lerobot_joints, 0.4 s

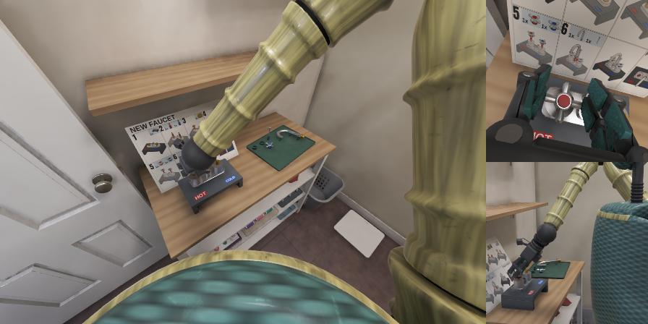R joints 139 1 55 129 -124 -36 -68, 543 221 161, 51 40 -76, 63 -78 1, 55. Torso joints 586. Base. Head 3 46. Camera 131 3 616, 70 4 -72, 5 -100 0
{"j1.pos": 138.8, "j2.pos": 0.8, "j3.pos": 54.6, "j4.pos": 128.7, "j5.pos": -123.8, "j6.pos": -36.2, "j7.pos": -68.2, "grip.pos": 49, "t1.pos": 586.0, "forward.pos": 0.0, "left.pos": 0.0, "turn_left.pos": 0.0, "pan.pos": 2.9, "tilt.pos": 45.7}

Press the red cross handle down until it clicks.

{"j1.pos": 139.2, "j2.pos": 0.8, "j3.pos": 54.6, "j4.pos": 128.7, "j5.pos": -123.4, "j6.pos": -36.0, "j7.pos": -68.4, "grip.pos": 62, "t1.pos": 586.0, "forward.pos": 0.0, "left.pos": 0.0, "turn_left.pos": 0.0, "pan.pos": 3.0, "tilt.pos": 45.7}
